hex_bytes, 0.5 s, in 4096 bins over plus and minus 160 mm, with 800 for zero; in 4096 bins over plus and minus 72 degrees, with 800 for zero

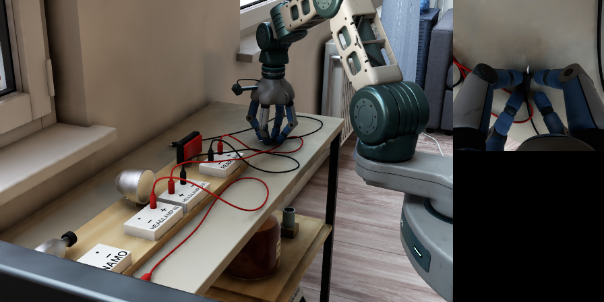R 118 558 1503, 0 100 0, 44 0 90, 30, tips 0 -24 157, 24 0 158, 0 24 157, -23 0 157. Base. Camera 576, 0 37 93, 100 0 0

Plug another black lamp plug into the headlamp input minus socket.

7C681F7F5802807846D0A8008008008008008008008008007EE8007F9800800800
